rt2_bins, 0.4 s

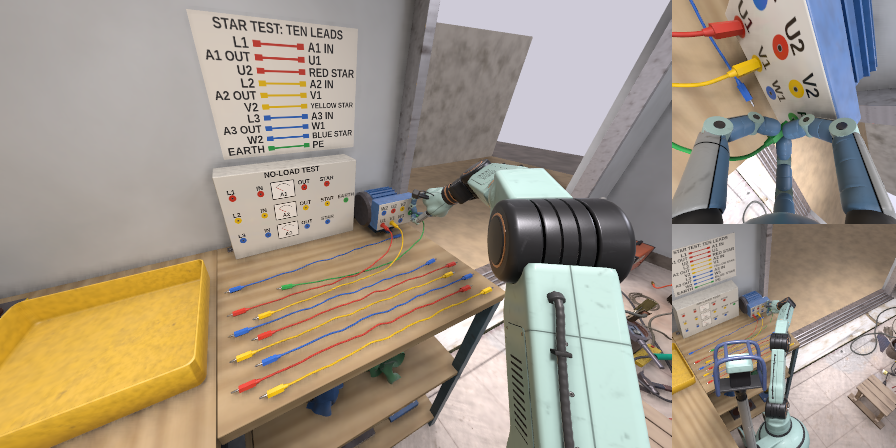R 619 -355 940, 70 10 -71, 49 -79 37, 7, tips 0 -13 133, 6 4 131, -13 7 133. Base. Head -24 30. Camera 100 173 1307, 79 -35 -51, -41 -91 0

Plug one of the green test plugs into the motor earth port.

0 131 128 129 127 102 128 255 128 130 126 125 126 126 131 127 126 128 128 128 128 128
